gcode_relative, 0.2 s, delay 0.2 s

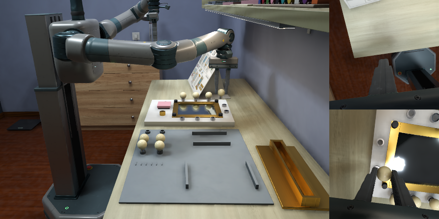R 754 -119 108, -2 0 -100, -100 3 2, 34. L 403 340 301, 0 0 -100, 0 -100 0, 0. Base. Camera 557 -1406 512, -6 93 -36, 100 5 -3

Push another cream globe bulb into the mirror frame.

T1 G91 G1 X-0.1 Y0.1 Z-1.1 A0.0 B0.0 C0.0 S24.9
T2 G91 G1 X-0.1 Y-0.6 Z0.2 A0.0 B0.0 C0.0 S0.2
